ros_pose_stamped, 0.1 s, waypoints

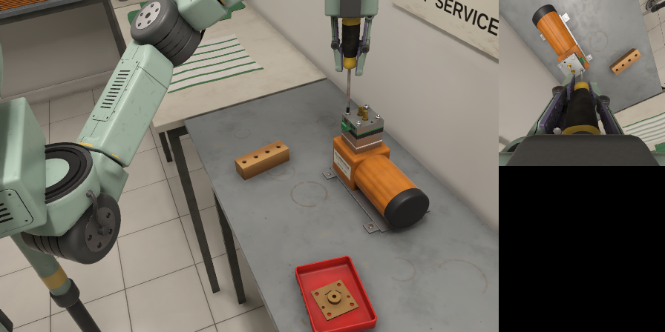R 756 89 273, 0 1 -100, -83 55 0, 24. Base. Camera 375 -552 665, 19 74 -64, 93 -34 -11
pose: {position: {x: 0.7559, y: 0.0892, z: 0.2728}, orientation: {x: -0.473, y: 0.881, z: 0.004, w: 0.005}}
gripper: {position: 0.0242}
base: {forward: 0.0000, left: 0.0000, turn_left: 0.000}

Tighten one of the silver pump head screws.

pose: {position: {x: 0.7566, y: 0.0894, z: 0.2690}, orientation: {x: -0.234, y: 0.972, z: 0.003, w: 0.001}}
gripper: {position: 0.0000}
base: {forward: 0.0003, left: 0.0003, turn_left: 0.000}
